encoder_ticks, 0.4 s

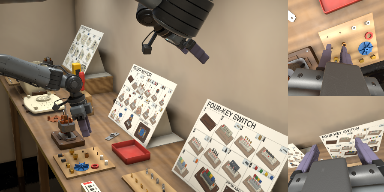R joints 28 62 -47 132 -55 -71 136, 471 -281 477, 74 -16 -65, -28 -95 -9, 94. L joints -12 -2 -1 82 -14 -59 -31, 358 172 104, 17 -16 -97, -70 -71 0, 25. Torso joints 755. Base. Camera -417 -1061 720, 63 72 -31, 75 -66 0
2370,2751,1519,3554,1423,1237,3594,94,1907,2026,2034,2980,1893,1377,1691,25,755,0,0,2048

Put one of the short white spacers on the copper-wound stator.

2370,2751,1519,3554,1423,1238,3594,94,2059,2043,1798,2772,2044,1319,1685,25,755,0,0,2048
